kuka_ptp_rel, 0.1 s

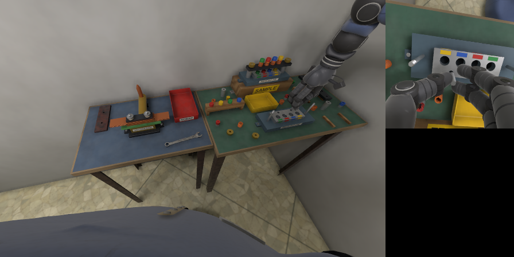R joints 120 47 -122 108 -76 20 25, 724 -320 91, -5 3 -100, -54 84 5, 2, tips 0 -6 175, 15 21 178, -15 14 174. Torso joints 548. Base. Camera 127 14 555, 57 16 -80, 27 -96 -1

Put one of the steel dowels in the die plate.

PTP_REL {A1 0.05, A2 0.11, A3 -0.02, A4 0.07, A5 0.12, A6 0.02, A7 2.63}
GRIP(0.0)
